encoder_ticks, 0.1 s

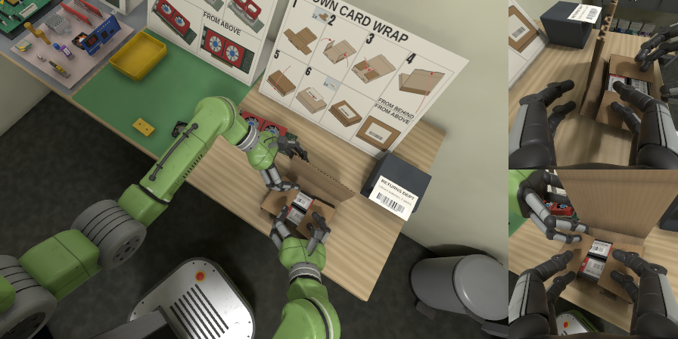R joints -16 -47 65 82 45 -64 81, 484 12 61, 57 55 -61, 62 -78 -12, 56, tips 18 -36 147, 18 36 147, -18 35 146, -18 -36 147. L joints 12 -16 58 57 82 -100 47, 560 101 56, 36 -72 -60, -89 -46 1, 56, tips 18 36 147, 18 -36 147, -18 -36 146, -18 36 147. Torso joints 726. Base. Camera 318 0 717, 24 25 -94, 76 -65 2
1870,1516,2783,2981,2555,1323,2969,56,18,-36,147,18,36,147,-18,35,146,-18,-36,147,2186,1861,2703,2698,2984,909,2586,56,18,36,147,18,-36,147,-18,-36,146,-18,36,147,726,0,0,2048

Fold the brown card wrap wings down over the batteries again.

1783,1475,2772,3010,2339,1466,3131,56,18,-36,147,18,35,146,-18,35,146,-18,-37,147,2186,1860,2697,2700,2976,915,2574,57,18,36,147,18,-36,147,-18,-36,146,-18,33,147,725,0,0,2048
